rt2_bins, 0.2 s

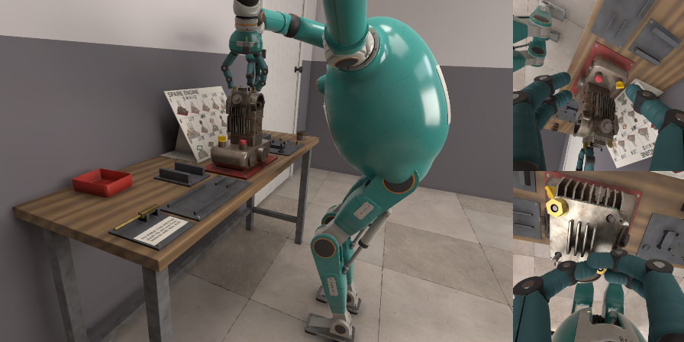R 418 84 976, 0 1 -100, 23 -97 -1, 0, tips 0 -10 131, 12 -3 127, -12 14 132. L 326 326 1003, 11 -24 -97, 91 42 0, 63, tips 0 41 145, 12 -39 147, -12 -39 147. Base. Camera -89 1158 1063, 38 -86 -33, -91 -42 4

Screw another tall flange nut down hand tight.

0 128 128 128 128 128 128 255 128 128 128 128 128 128 128 128 128 128 128 128 128 128 128 127 128 128 128 128 128 128 128 128 128 128 128 128
